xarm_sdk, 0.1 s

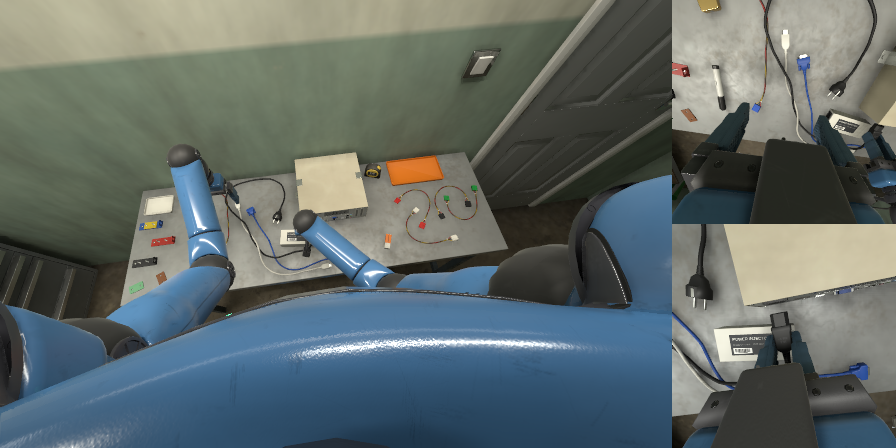R 461 30 79, 30 -1 -95, -1 -100 0, 23. L 559 315 207, 0 0 -100, 0 -100 0, 94. Camera 85 -9 948, 40 -6 -91, -15 -99 0
right.set_servo_cartesian([461.2, 30.1, 78.7, 179.7, -17.3, -0.3])
right.set_gripper_position(211)
left.set_servo_cartesian([558.6, 315.2, 207.3, -180.0, -0.1, 0.0])
left.set_gripper_position(850)

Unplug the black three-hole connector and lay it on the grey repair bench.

right.set_servo_cartesian([464.5, 30.1, 77.7, 179.8, -17.2, -0.3])
right.set_gripper_position(5)
left.set_servo_cartesian([562.1, 315.2, 206.0, -180.0, 0.0, 0.0])
